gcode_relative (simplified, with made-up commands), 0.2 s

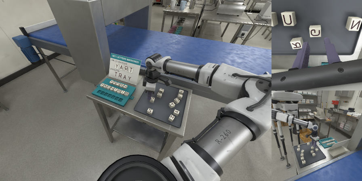R 706 -67 55, 1 0 -100, -98 19 -1, 33. Base. Head 2 46. Camera 250 2 559, 70 2 -72, 3 -100 0

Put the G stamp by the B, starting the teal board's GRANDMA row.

G91 G1 X-5.4 Y-13.6 Z-5.4 A-0.1 B0.2 C-7.4 S32.7
